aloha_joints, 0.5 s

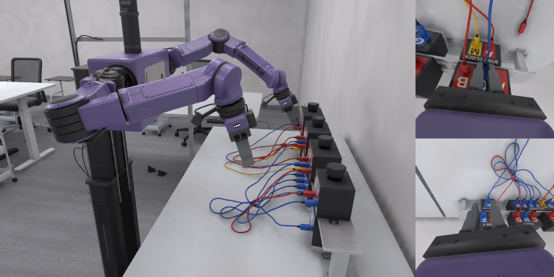R joints 83 81 108 110 -60 -102 47, 502 -377 1114, 29 7 -95, -25 97 0, 26. L joints 117 37 42 87 -73 -49 60, 654 258 1007, 45 0 -89, 0 100 0, 13. Torso joints 829. Base. Camera 558 -1086 1446, -20 91 -37, 98 21 -1
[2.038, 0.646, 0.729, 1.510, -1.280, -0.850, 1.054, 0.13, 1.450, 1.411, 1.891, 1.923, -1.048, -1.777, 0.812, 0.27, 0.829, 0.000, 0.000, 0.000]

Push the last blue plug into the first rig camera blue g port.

[1.965, 0.606, 0.783, 1.384, -1.245, -0.856, 0.989, 0.00, 1.447, 1.391, 1.887, 1.898, -1.053, -1.777, 0.806, 0.27, 0.829, 0.000, 0.000, 0.000]
